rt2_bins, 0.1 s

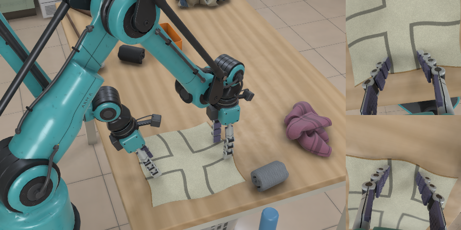R 540 -398 24, 0 0 -100, -69 -72 0, 59. L 390 -251 28, 28 -27 -92, -69 -72 0, 60. Camera -363 -686 937, 68 33 -65, 43 -90 -1

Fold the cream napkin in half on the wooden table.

0 128 128 127 128 128 128 125 128 128 127 128 128 128 123
